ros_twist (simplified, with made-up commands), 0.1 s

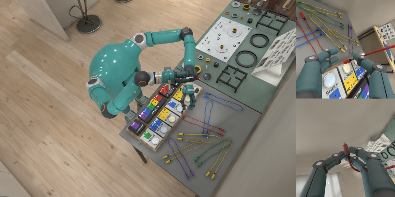R 647 -13 623, 75 66 -11, -28 16 -95, 0, tips 0 -9 144, 12 14 146, -12 3 145. L 592 31 151, 42 -72 -55, -41 -69 59, 35, tips 0 27 146, 12 -26 147, -12 -26 147. Base. Camera 919 -520 1475, -38 30 -87, 78 61 -13

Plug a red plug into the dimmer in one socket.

right_twist: {linear: {x: 0.000, y: 0.000, z: 0.000}, angular: {x: 0.00, y: 0.00, z: 0.00}}
right_gripper: {position: 0.000}
right_thumb: {thumb_x: 0.000, thumb_y: 0.000, thumb_z: 0.000}
right_index: {index_x: 0.000, index_y: 0.000, index_z: 0.000}
right_middle: {middle_x: 0.000, middle_y: 0.000, middle_z: 0.000}
left_twist: {linear: {x: -0.040, y: 0.071, z: 0.035}, angular: {x: 0.00, y: 0.00, z: 0.00}}
left_gripper: {position: 0.036}
left_thumb: {thumb_x: 0.000, thumb_y: 0.000, thumb_z: 0.000}
left_index: {index_x: 0.000, index_y: 0.000, index_z: 0.000}
left_middle: {middle_x: 0.000, middle_y: 0.000, middle_z: 0.000}
cmd_vel: {linear: {x: 0.000, y: 0.000}, angular: {z: 0.00}}
